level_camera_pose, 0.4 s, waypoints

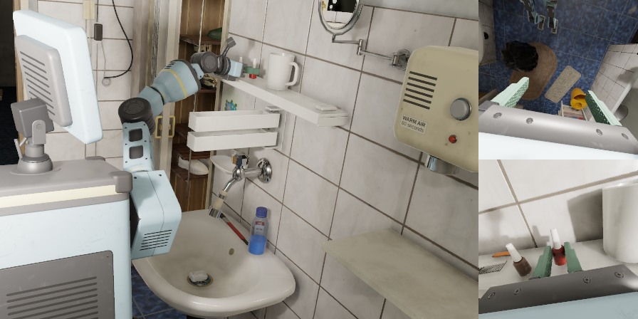R 79 285 1730, 80 13 59, 60 -1 -80, 24. L -775 370 1145, 0 100 0, -86 0 -50, 110. Camera 1800, 4 34 94, 99 -11 0
R520571683580513559560499420024 L306592536500600500414500450110

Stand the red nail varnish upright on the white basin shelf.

R520575683580513559560499420021
